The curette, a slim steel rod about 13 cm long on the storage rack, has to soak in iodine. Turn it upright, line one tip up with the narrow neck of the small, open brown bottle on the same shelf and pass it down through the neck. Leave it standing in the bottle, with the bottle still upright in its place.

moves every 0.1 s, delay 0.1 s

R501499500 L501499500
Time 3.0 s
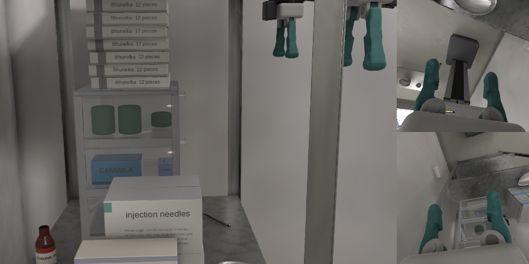C510 R543509483500600500512500401072e611419470 L548509392500600500488500599072e617420381

R501501500 L501501500
R501505500e500506500 L501505500e500506500
R501511499e501512500 L501511499e501512500
R501516499e501519500 L501517499e501519500
R501521500e500522500 L501522500e500522500
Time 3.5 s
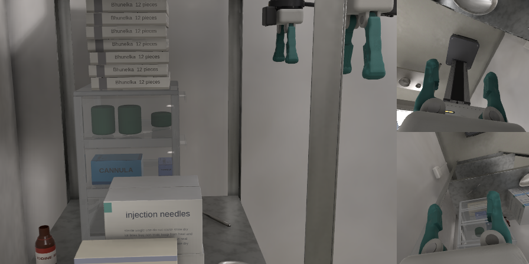C510 R543515483500600500512500401072e610423470 L548515392500600500488500599072e617424381

R501526500e498523500 L502526500e498523500
R501526499e498522500 L501525499e498522500
R502523499e499521500 L501522499e499521500
R502521500e500521500 L502521500e500521500
R502521500e500522500 L502521500e500522500
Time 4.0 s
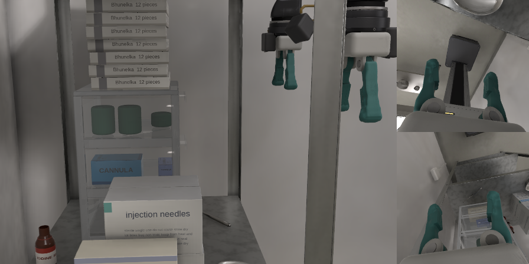C510 R543526483500600500512500401072e610435470 L548526392500600500488500599072e616436381

R501521500e500523500 L501522500e500523500
R501522500e500523500 L501522499e500523500
R501522500e500523500 L501522499e500523500
R501522499e500522500 L501522500e500522500
R501520499e501522500 L501520500e500522500
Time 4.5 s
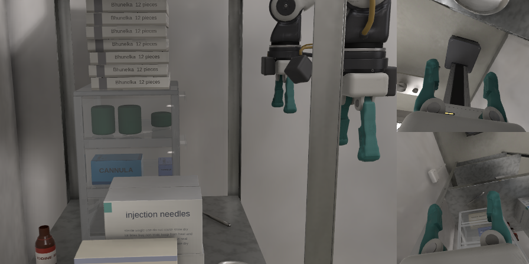C510 R543539483500600500512500401072e609446470 L548539392500600500488500599072e616447381

R501521500e500522500 L501521500e500522500
R501520500e501522500 L501520500e500522500
R501521499e501522500 L501521500e500522500
R501520499e501522500 L501521499e500522500
R501521500e500522500 L501521499e500522500
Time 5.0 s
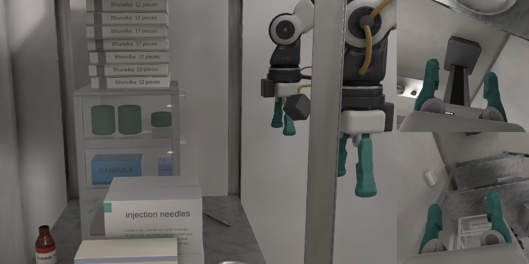C510 R543549483500600500512500401072e610458470 L548549392500600500488500599072e616459381

R501520500e501522500 L501520500e501522500
R501516500e503522499 L501516500e503522500
R501510500e503516499 L501511500e503516499
Le501508499
R501501500
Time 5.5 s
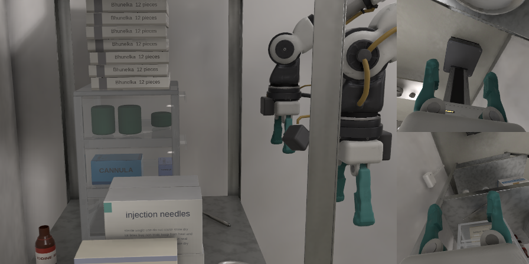C510 R543556483500600500512500401072e611467470 L548556392500600500488500599072e617468381

hold
hold
hold
R497502497500498501492
R491507494499495503473
R480514489498491505500
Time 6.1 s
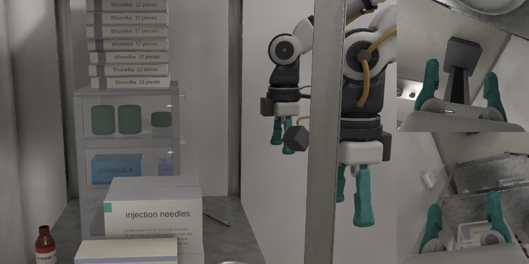C510 R541558482499600499515499401072e609467470 L548556392500600500488500599072e617467381

R471520485497486507460
R463525480497482509500
R458528478497481511479
R458530479496482511500
R462529482497484510500
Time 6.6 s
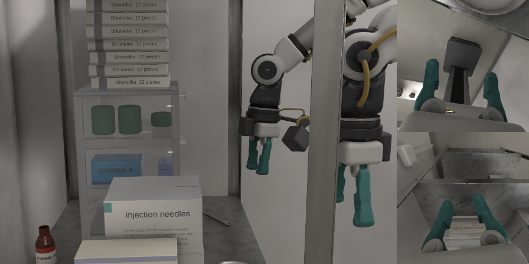C510 R524569474487599493540498408030e592473471 L548556392500600500488500599072e617467381

R466527487498487508500
R470525491498491506500
R475523495498494504500
R480519498499496503500
R486513499500497502500
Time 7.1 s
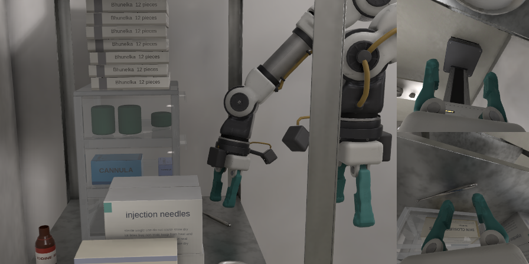C510 R508583469480597486555499417030e578483474 L548556392500600500488500599072e617467381

R492508499
R497503499
hold
hold
hold
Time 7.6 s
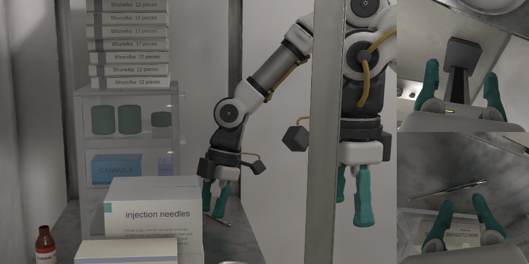C510 R505586469479597486557500418030e576485474 L548556392500600500488500599072e617467381

hold
hold
hold
R502498499
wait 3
R501501500
R500503501
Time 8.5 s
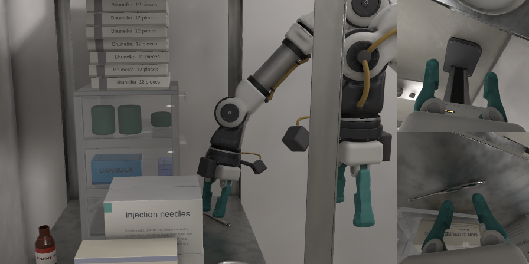C510 R505586468479597486557500418030e576485474 L548556392500600500488500599072e617467381

R500506501499500501500
R500507501
R501506501
R501504501
R504502502
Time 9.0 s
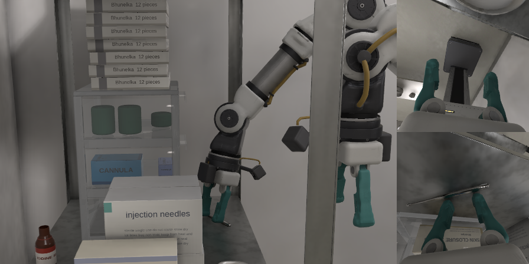C510 R505589469478596485557500418030e575486475 L548557392500600500488500599072e617467381

R507500504501500499500
R512499508501497499500
R517499510502493498500
R520499512503488497500
R521500513504482496500
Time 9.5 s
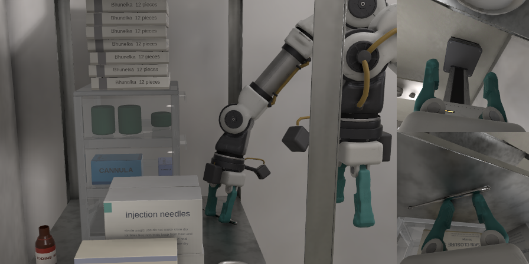C510 R510589472481597485562500422030e577484477 L548557392500600500488500599072e617467381

R520500515504477495500
R519500516505475496500
R516499516505476496500
R514499514505479497500
R510499511503484498500
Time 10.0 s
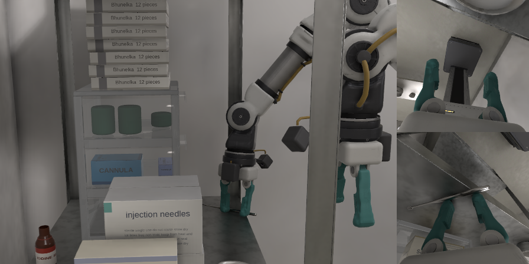C510 R519590480493599488588500452030e579483481 L548557392500600500488500599072e617467381

R506500507502490499500
R503500503501495499500
R502499501
hold
hold
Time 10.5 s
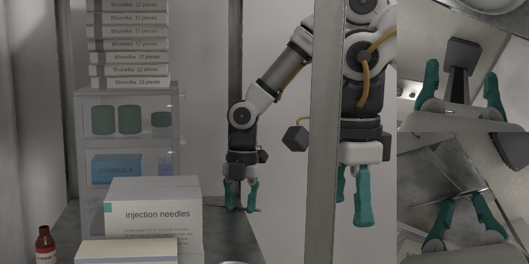C510 R521590483497599490593500464030e579483482 L548557392500600500488500599072e617467381

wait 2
R501497499
R501494498500501501500
R501491498500506502500
R502490498499512503497
R504492499498519505500
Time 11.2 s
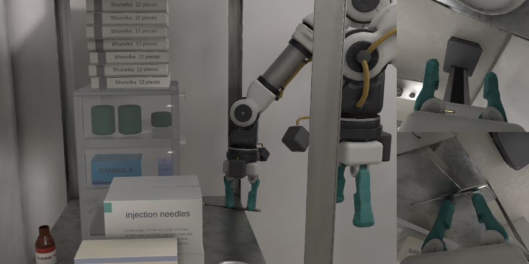C510 R521587483494599490591501459030e582481481 L548557392500600500488500599072e617467381

R505496500497525506495
R506498500497528507500
R506498500497528507500
R506498500497528507500
R506498500497528508496
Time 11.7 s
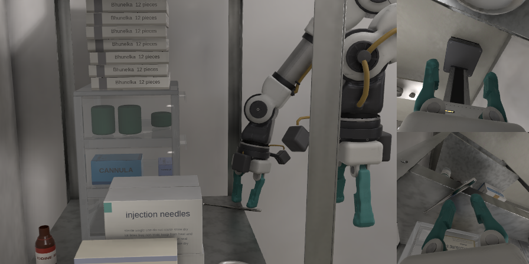C510 R523586483479597491564507423025e587477479 L548557392500600500488500599072e617467381

R506498500497528508500
R506498501497527507500
R506498501497527507500
R506498501497527507496
R507499500497528508500
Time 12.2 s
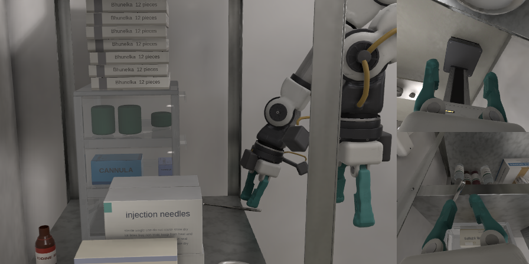C510 R526585483464593500518507402017e591474474 L548557392500600500488500599072e617467381

R507499501497529508500
R507501501497528507500
R506502501497525506500
R505502501498519505500
R503501501499512503500
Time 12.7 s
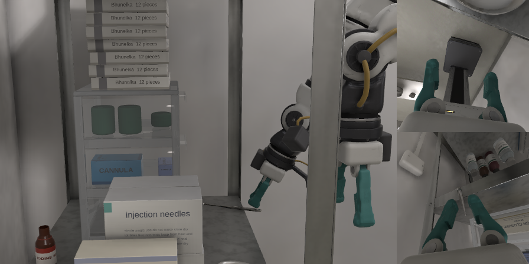C510 R529586484456589514471501404017e591473466 L548557392500600500488500599072e617467381

R502500500
hold
R501499500500500500500
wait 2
R502502499501500501500
R502505499501499502500
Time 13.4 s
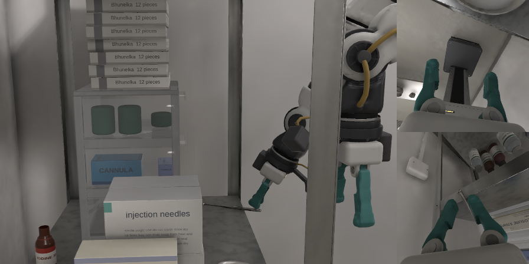C510 R529586484456588517464500407017e591473464 L548557392500600500488500599072e617467381

R502509499501499502500
R501510500501499502500
R500509499
R500505499500500501500
hold
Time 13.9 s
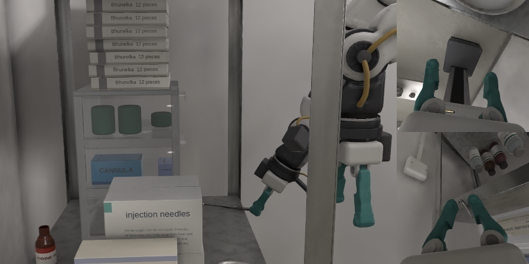C510 R529591484453587518465501406017e587476468 L548557392500600500488500599072e617467381

R501500500
hold
R501499500500500500483
hold
hold
hold
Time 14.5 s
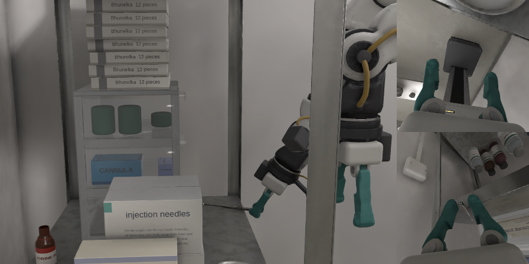C510 R529591484453587518465500406015e587476468 L548557392500600500488500599072e617467381

hold
hold
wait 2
R499497500499500501500
R498493499498501501500
R495486498497503502500
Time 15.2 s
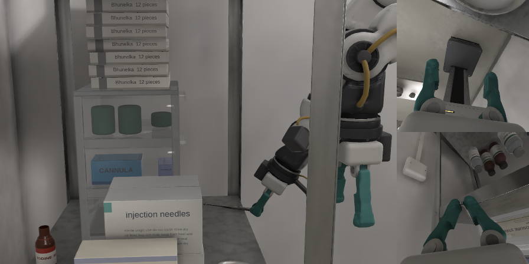C510 R529591484453586517465499406005e588475468 L548557392500600500488500599072e617467381

R491478495495506504500
R487469491491510508500
R485463488488513511500
R486462485486516512500
R488465482484518512500
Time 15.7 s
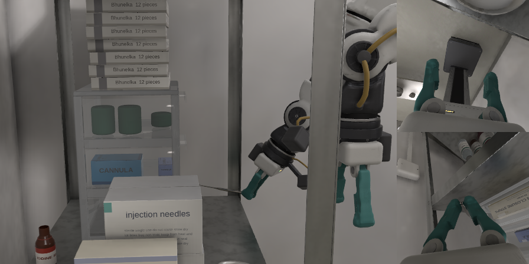C510 R523577480445583513451481415005e598470467 L548557392500600500488500599072e617467381

R491471479482520510500
R493476478480521508500
R496481478478522506500
R497485478477522505500
R498486478477522505500
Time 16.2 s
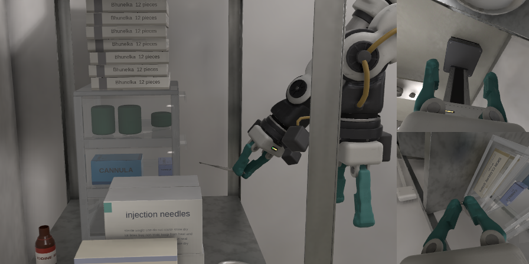C510 R519564468437577507429446455005e606468465 L548557392500600500488500599072e617467381

R498486478478522504500
R498485479477522504500
R498486479477522504500
R497486479477521504500
R497486479478521504500
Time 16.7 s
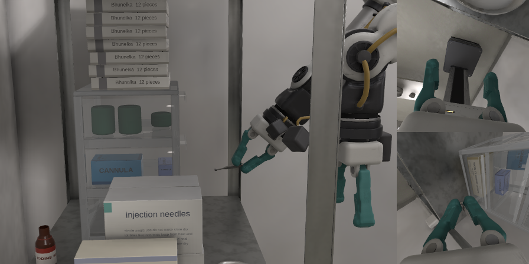C510 R517558457433574502426433510005e610467464 L548557392500600500488500599072e617467381

R498486479478521504500
R498486479477522504500
R498486479477522504500
R498486479477522505500
R497486479478521505500
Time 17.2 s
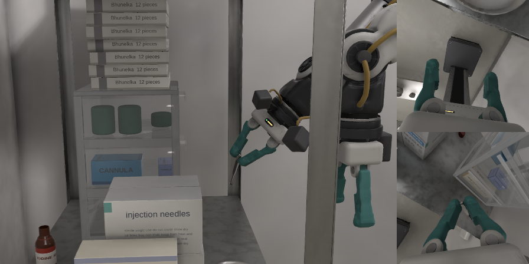C510 R516551447428570499445443561005e612466464 L548557392500600500488500599072e617467381

R495486480478521505500
R490486480478520506500
R482485480479519509500
R472485481482516512500
R464484482484514515500
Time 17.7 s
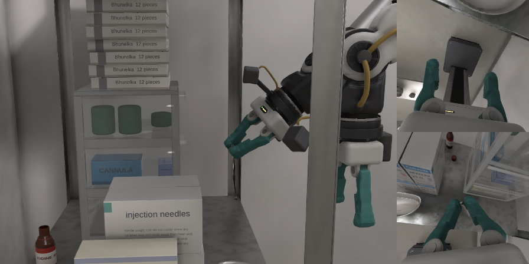C510 R508544436420560501477467591005e608467460 L548557392500600500488500599072e617467381

R457484483485512516500
R454484484485510516500
R454486487486506512500
R456487490486501507500
R462490494488496501500
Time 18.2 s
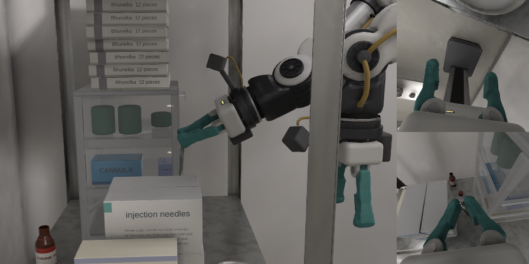C510 R487538429410543502496486599005e593474454 L548557392500600500488500599072e617467381

R468492497489493497500
R478494500492493496500
R486495501495494497500
R494497501498497498500
R499498501
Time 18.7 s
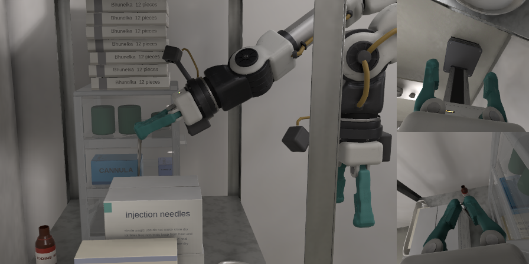C510 R474536428412546487486502599005e587477455 L548557392500600500488500599072e617467381

hold
hold
hold
hold
R496499499
R491500498500499500500
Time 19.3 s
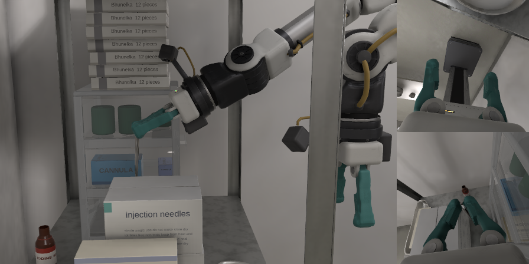C510 R473536428412546487486502599005e587477454 L548556392500600500488500599072e617467381

R483500496
R476501495500499501500
R469502494500498501500
R465501493500498501500
R463499491500498502500
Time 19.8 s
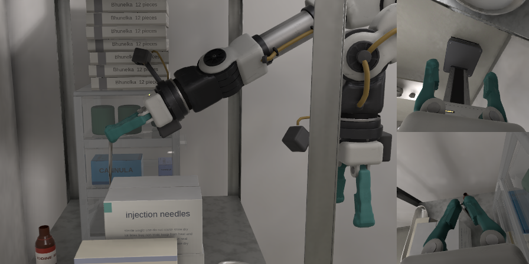C510 R459537426413546485484502599005e578488444 L548557392500600500488500599072e617467381

R464498490500498502500
R467500492500498502500
R470501493500498501500
R475502495499498501500
R481502496
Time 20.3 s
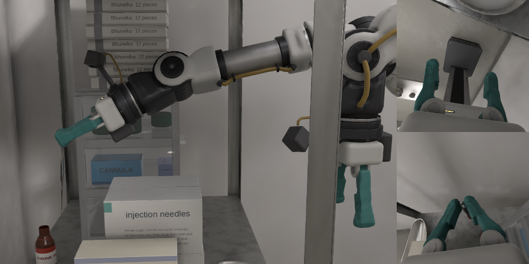C510 R443538421413545482480502598005e566508439 L548557392500600500488500599072e617467381

R487501498500499501500
R492501498500499501500
hold
hold
hold
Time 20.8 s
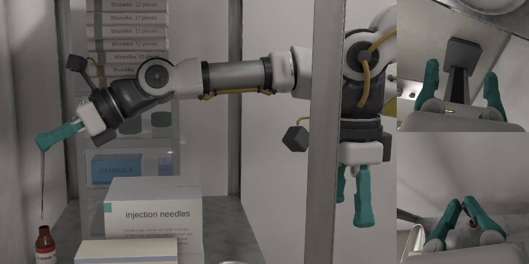C510 R438539420413544480479502598005e562517443 L548557392500600500488500599072e617467381

hold
hold
R502499502
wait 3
R503500500
R503502500
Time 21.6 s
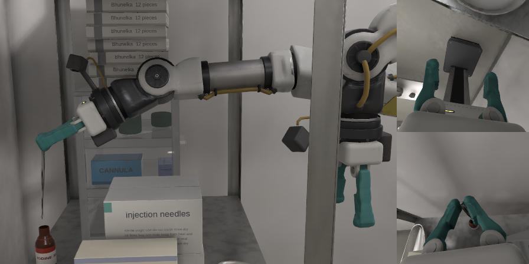C510 R439539421413544480479502598005e562517442 L548557392500600500488500599072e617467381

R503506499
R503510499500499500500
R502514499500498500500
R501516500499498500500
R500518501499497499500
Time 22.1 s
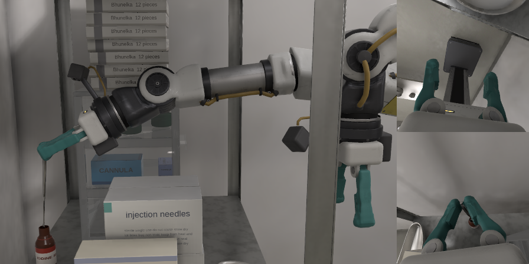C510 R439545420413544479477502597005e562517442 L548557392500600500488500599072e617467381

R500520501499497499500
R500520500499497499500
R500519500499497500500
R501516500
R501513500
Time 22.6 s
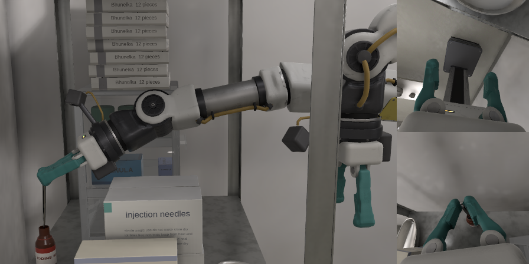C510 R438554420415545474473504596005e560522445 L548557392500600500488500599072e617467381

R502510500
R502508500
R502505500
R501503500
hold
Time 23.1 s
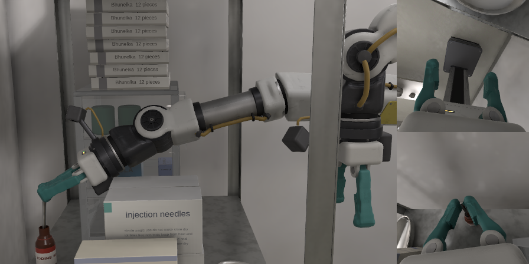C510 R438559420415545474473504596005e559525446 L548557392500600500488500599072e617467381

R502500501
hold
hold
R502498500500499500538
hold
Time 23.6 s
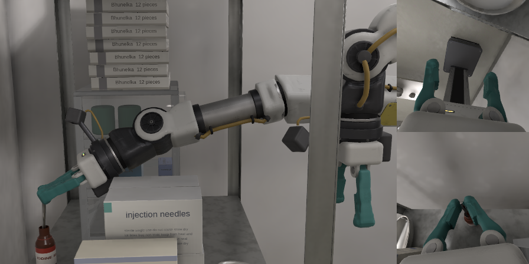C510 R438559420415545474472504596005e559525446 L548557392500600500488500599072e617467381

R502499501500500500500
hold
hold
hold
hold
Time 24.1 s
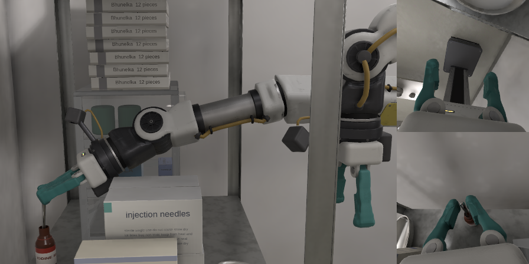C510 R437559420415545473472504596032e559525446 L548557392500600500488500599072e617467381

hold
hold
R503496501
R505493501500501500500
R507488501500502500500
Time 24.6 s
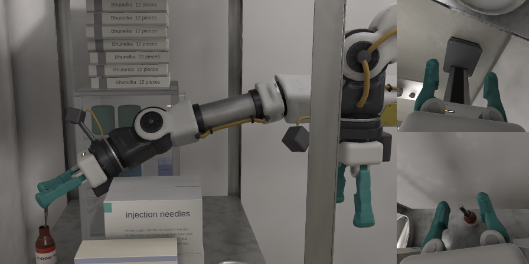C510 R438559420415545474472504596044e559523445 L548557392500600500488500599072e617467381

R510483502500502500500
R515478504500503500500
R520474506500505500503e518460489
R527473508500506500500e523455491
R531475509500505500505
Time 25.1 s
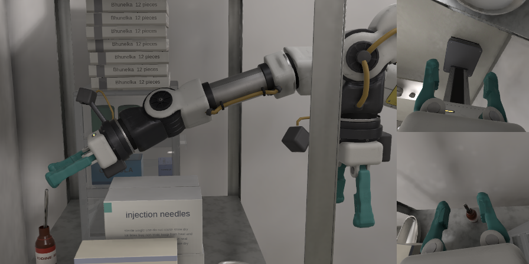C510 R444549421413545479478504597044e567505441 L548556392500600500488500599072e617467381

R530481508500504500500
R526489508500503499500
R524493507500502499500e510473531
R526492506e509474539
R532488506500501500500e514474536
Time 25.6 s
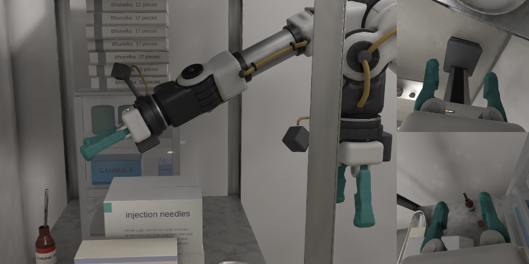C510 R457542425412545484484504599049e574488453 L548557391500600500488500599072e617467381

R534490506e518477525 L502499500
R528493505500500500500e515484516
R518497503e510491508
hold
R502500502
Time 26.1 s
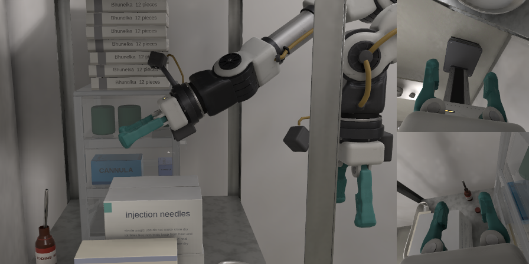C510 R470538426412545484484504599049e581480461 L548556391500600500488500599072e617467381

hold
hold
hold
hold
hold
